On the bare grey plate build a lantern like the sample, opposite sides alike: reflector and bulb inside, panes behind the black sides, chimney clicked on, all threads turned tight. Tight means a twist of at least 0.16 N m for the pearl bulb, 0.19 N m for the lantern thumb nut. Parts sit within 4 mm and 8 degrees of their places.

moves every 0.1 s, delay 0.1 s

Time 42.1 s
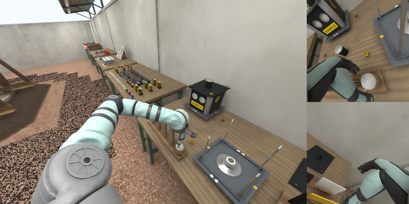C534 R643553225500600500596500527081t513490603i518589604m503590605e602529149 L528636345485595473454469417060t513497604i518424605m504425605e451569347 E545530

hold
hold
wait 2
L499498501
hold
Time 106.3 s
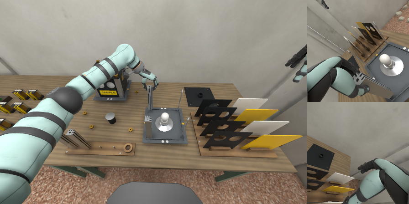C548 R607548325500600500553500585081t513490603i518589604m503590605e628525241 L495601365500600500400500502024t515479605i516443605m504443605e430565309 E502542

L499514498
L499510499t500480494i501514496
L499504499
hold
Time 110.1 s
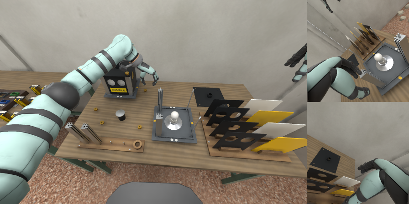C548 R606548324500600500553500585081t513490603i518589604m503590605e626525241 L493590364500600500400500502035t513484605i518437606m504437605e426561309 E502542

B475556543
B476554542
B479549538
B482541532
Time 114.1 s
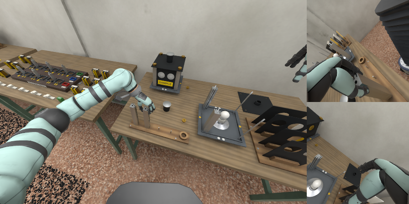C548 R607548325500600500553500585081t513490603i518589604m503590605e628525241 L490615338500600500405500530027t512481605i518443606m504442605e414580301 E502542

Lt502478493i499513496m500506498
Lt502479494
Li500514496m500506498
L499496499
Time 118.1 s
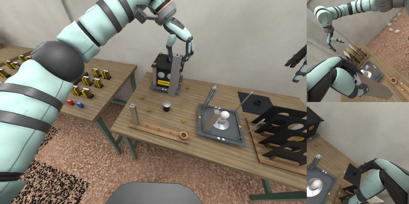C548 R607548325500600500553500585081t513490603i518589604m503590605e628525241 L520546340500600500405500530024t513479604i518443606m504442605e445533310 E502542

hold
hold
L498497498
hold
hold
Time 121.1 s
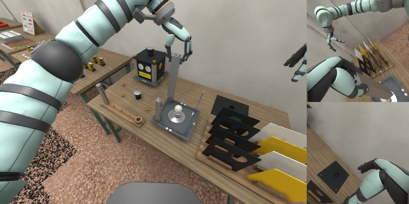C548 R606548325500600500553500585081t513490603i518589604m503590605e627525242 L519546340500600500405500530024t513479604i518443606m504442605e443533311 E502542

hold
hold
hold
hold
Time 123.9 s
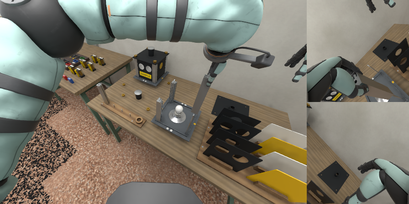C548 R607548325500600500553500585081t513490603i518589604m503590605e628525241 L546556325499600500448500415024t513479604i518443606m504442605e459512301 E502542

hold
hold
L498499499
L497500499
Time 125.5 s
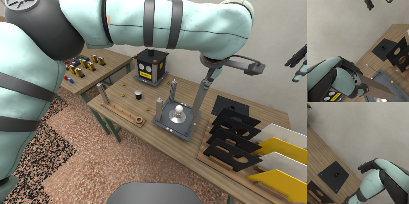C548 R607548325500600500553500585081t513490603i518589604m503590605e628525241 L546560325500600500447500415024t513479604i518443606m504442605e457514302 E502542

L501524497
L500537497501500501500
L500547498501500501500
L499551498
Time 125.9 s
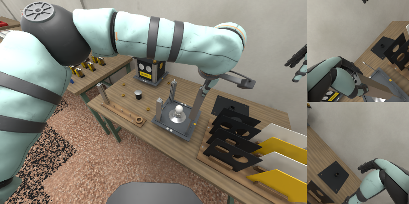C548 R607548325500600500553500585081t513490603i518589604m503590605e628525241 L546571324499600501447500415024t513479604i518443606m504442605e459519304 E502542

L499550498
L499548498
L499544498
L498533499
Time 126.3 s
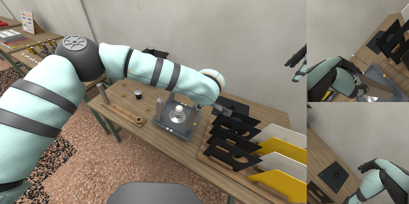C548 R607548325500600500553500585081t513490603i518589604m503590605e628525241 L546594324498600501447500415024t513479604i518443606m504442605e462531307 E502542

L498522499
L499515499
L499510499
L498504499
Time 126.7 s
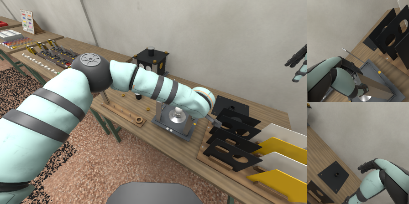C548 R607548325500600500553500585081t513490603i518589604m503590605e628525241 L546606324498600501447500415024t513479604i518443606m504442605e463539308 E502542

hold
hold
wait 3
L499497500
hold
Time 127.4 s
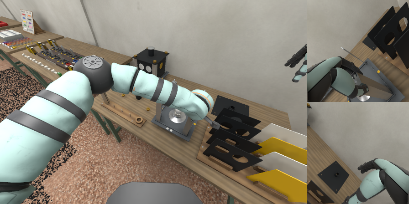C548 R607548325500600500553500585081t513490603i518589604m503590605e628525241 L546608324498600502447500415024t513479604i518443606m504442605e463540308 E502542

hold
hold
L499499499t501490498i499507498m500503499
Lt500499500i500501500m500501500
Lt500501500i500499500m500499500
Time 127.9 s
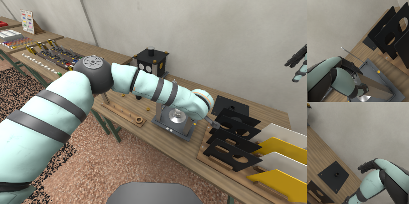C548 R607548325500600500553500585081t513490603i518589604m503590605e628525241 L546608324498600502447500415024t513479604i518443606m504442605e463540308 E502542

Lt500501500i500498500m500498500
Lt500501500i500498500m500497500
Lt500502500i500497500m500497500
L498497499t500504500i500497500m500497500
L498493499t500503500m500499500
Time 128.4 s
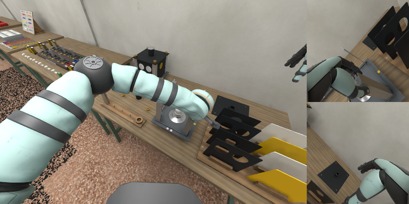C548 R607548325500600500553500585081t513490603i518589604m503590605e628525241 L546608324498600502447500415031t513482605i518440606m504439605e463540308 E502542

L499484499i500498500
L499474499t500500499
L497466499
L492464502500498500500t500501500i500498500m500498500
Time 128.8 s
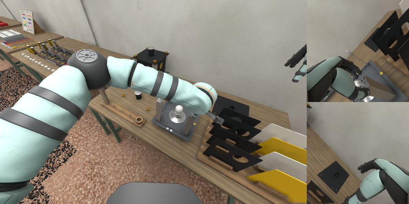C548 R607548325500600500553500585081t513490603i518589604m503590605e628525241 L546600324498600502447501415034t513484604i518437606m504438605e462536308 E502542

L479473509500493500500t500503501i499497500m500496500
L466487515500489500500
L457496519500486500500t500502500m500498500
L452500521500484500500
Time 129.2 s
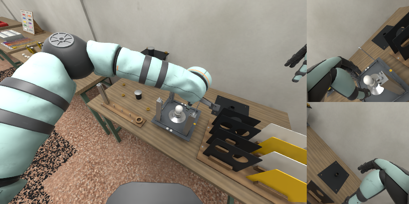C548 R607548325500600500553500585081t513490603i518589604m503590605e628525242 L538591329498600502455501411039t513487605i518435606m504435605e455529308 E502542

L451500522500484500500
L451500522500484500500
L451501522500483500500e473494498
L451501522500483500500
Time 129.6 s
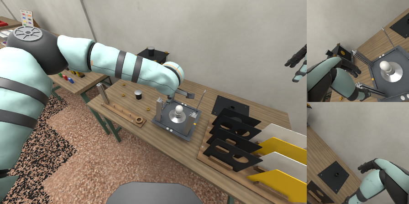C548 R607548325500600500553500585081t513490603i518589604m503590605e628525241 L515592340499600501481501402041t513487605i517434606m504434605e441526309 E502542

L451500522500484501500
L451501522500484501500
L451501522500484500500
L450501522500484500500
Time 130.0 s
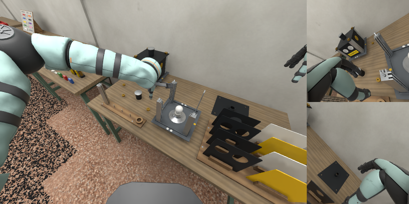C547 R607549325500600500553500585081t513490603i518589604m503590605e628525241 L494593350499600501506501400041t512487605i517434606m504434605e428525307 E502542

L451500522500483500500
L451500522500483500500
L451501522500484500500
L451501522501484500500
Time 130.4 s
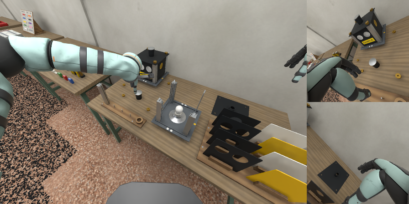C547 R607548325500600500553500585081t513490603i518589604m503590605e628525241 L472594361500600500531500405041t512487605i517434606m504434605e418526305 E502542

L451500522501484501500
L451500522500484501500
L451501522500483500500
L451501522501483500500
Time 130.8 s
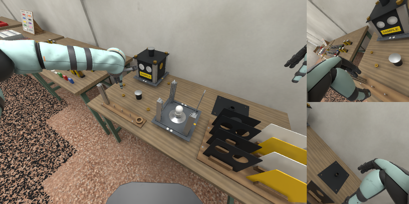C547 R607548325500600500553500585081t513490603i518589604m503590605e628525241 L451595371499600499553500415041t512487605i517434606m504434605e411528303 E502542

L451501521501484500500
L452500521501484500500
L452500522501484500500
L453503521501484500500e508512507
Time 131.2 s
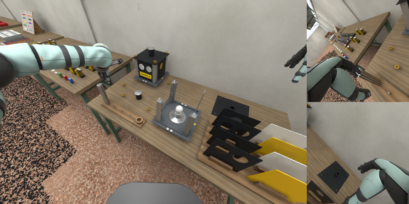C548 R607548325500600500553500585081t513490603i518589604m503590605e628525241 L433596380500600500570500429041t512487605i517434606m504434605e408532303 E502542

L460512518501487501500
L469519514501490501500
L482521508501494501500
L493519502
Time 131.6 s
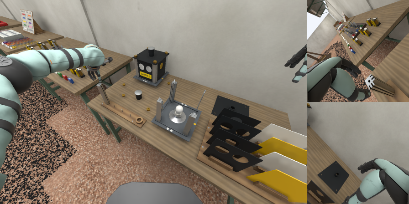C548 R607548325500600500553500585081t513490603i518589604m503590605e628525241 L414602389500600500584500446041t512487605i517434606m504434605e412538305 E502542

L498510499501499500500
L500503499
hold
hold
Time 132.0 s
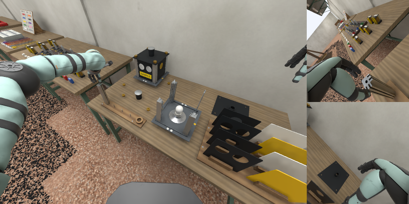C548 R607548325500600500553500585081t513490603i518589604m503590605e628525241 L413606389500600500585500447041t512487605i517434606m504434605e413542306 E502542

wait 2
L500498498
L501498498
L500499498
hold
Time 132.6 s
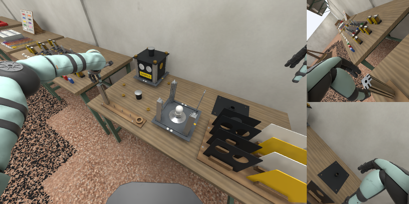C548 R607548325500600500553500585081t513490603i518589604m503590605e628525241 L414606389500600501585501447041t512487605i517434606m504434605e413542306 E502542

hold
hold
L499508499
L499517499499501500500
L499519499
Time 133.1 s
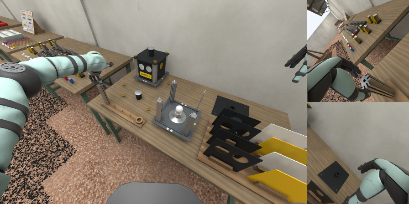C548 R607548325500600500553500585081t513490603i518589604m503590605e628525241 L414608389500600501585501447041t512487605i517434606m504434605e413543307 E502542

L499515499t500497500i500504500m500503500
L499508498t500494500i500506500m500505500
L499502498i500506500m500505500
Lt500495500i500507500m500505500
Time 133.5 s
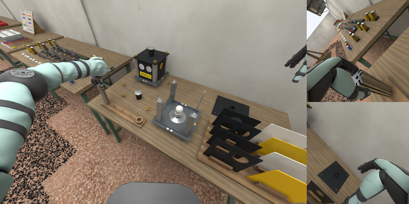C548 R607548325500600500553500585081t513490603i518589604m503590605e628525241 L413615389500600499584500446036t513485605i517437606m504437605e414548307 E502542

Lt500496500i500507500m500505500
Lt500496500i500507500m500505500
Lt500501500i500502499m500505500
Lt500498500i500504499m500501500
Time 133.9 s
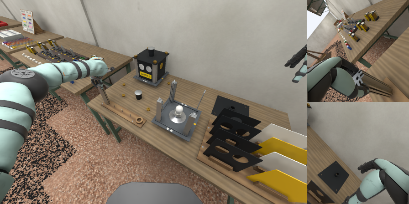C548 R607548325500600500553500585081t513490603i518589604m503590605e628525241 L413615389500600500584500446026t513482605i517444606m504443606e414548307 E502542

Lt501491498i500507498m500501499
Lt501484497i500510498m500502499
Lt502482495i500512496m500504498
hold
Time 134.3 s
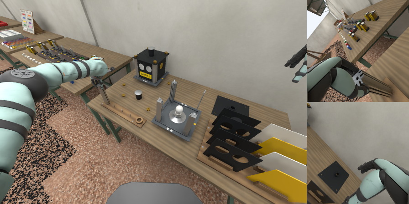C548 R607548325500600500553500585081t513490603i518589604m503590605e628525241 L413615389500600500584500446025t512481605i518444606m504443605e414548307 E502542

L500496499i499513496m500505498
L500487499
L500474498
L503461497
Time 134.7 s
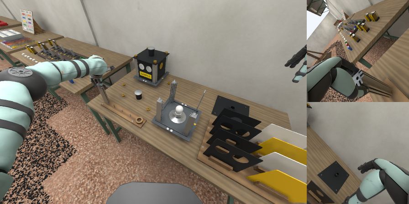C548 R607548325500600500553500585081t513490603i518589604m503590605e629525241 L413612389500600500584500446024t513481604i517445606m503444605e414547307 E502542

L507452496e501474498
L512449495
L515450494
L516451494
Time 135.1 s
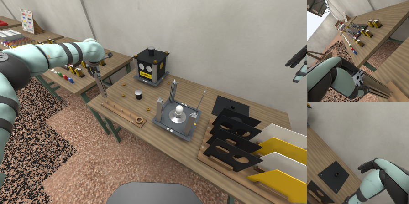C548 R607548325500600500553500585081t513490603i518589604m503590605e629525241 L417592388500600500584500446024t513481604i517444606m503444605e413536305 E502542

L515452495
L515452495
L516452494
L518453493
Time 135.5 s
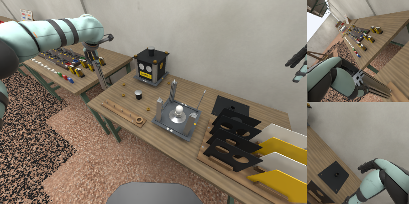C548 R607548325500600500553500585081t513490603i518589604m503590605e629525241 L424572386500600500584500446024t513481604i517444606m503444605e415526303 E502542

L521455493
L527464491
L532474490
L528485491e518490499
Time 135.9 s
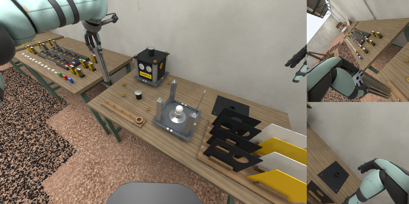C548 R607548325500600500553500585081t513490603i518589604m503590605e628525241 L435555383500600500584500446024t513481604i517444606m503444605e421518303 E502542

L519493493
L509497496
hold
L498499498
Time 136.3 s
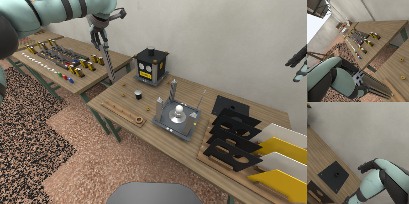C548 R607548325500600500553500585081t513490603i518589604m503590605e628525241 L442553381500600500584500446024t513481604i517445606m503444605e426514302 E502542

hold
hold
B500501494
B501504484
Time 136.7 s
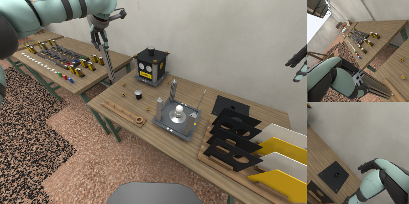C548 R607548325500600500553500585081t513490603i518589604m503590605e628525241 L442553381500600500584500446024t513481604i517445606m503444605e426514302 E502542

B503507472
B504509461
B504511452
B505513444
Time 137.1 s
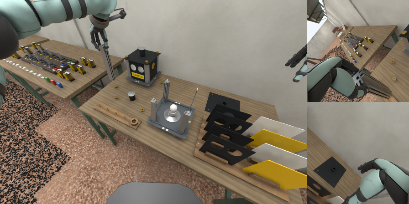C548 R607548325500600500553500585081t513490603i518589604m503590605e628525243 L442553381500600500584500446024t513481604i517444606m503444605e425514301 E502542

B506515436
B506516430
Lt501484496 B507517425
B508518423
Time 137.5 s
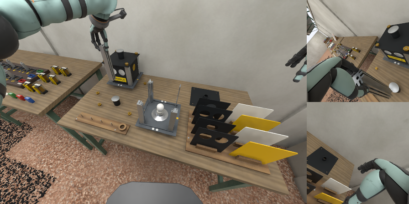C548 R607548325500600500553500585081t513490603i518589604m503590605e628525241 L442553381500600500584500446024t513481604i517444606m503444605e426514302 E502542

B507518423
B507517424
B507517426
B507516430
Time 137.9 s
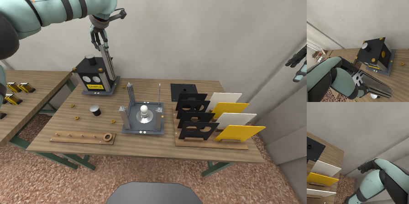C548 R607548325500600500553500585081t513490603i518589604m503590605e629525244 L442553381500600500584500446024t513481604i517445606m503444605e425514300 E502542

B506514437
B505513445
B504511454
B503508464
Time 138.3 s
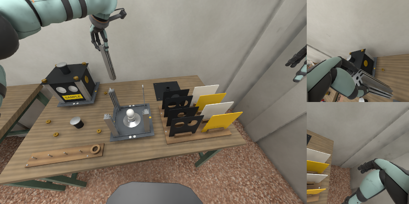C548 R607548325500600500553500585081t513490603i518589604m503590605e628525241 L442553381500600499584500446024t513481604i517445606m503444605e426514302 E502542

B502506475
B501503486
hold
hold
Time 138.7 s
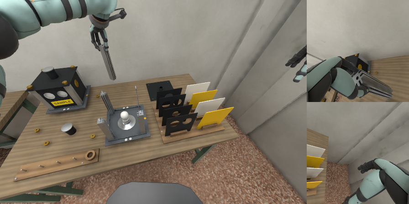C548 R607548325500600500553500585081t513490603i518589604m503590605e629525241 L442553381500600500584500446024t513481604i517445606m503444605e426514302 E502542

hold
hold
hold
L499498498500502500500
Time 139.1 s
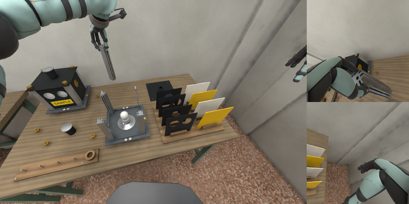C548 R607548325500600500553500585081t513490603i518589604m503590605e628525241 L442553381500600500584500446024t513481604i517445606m503444605e426514302 E502542

L501498497500504500500
L504497496500509500500
L506497496500515500500
L508497495500520499500
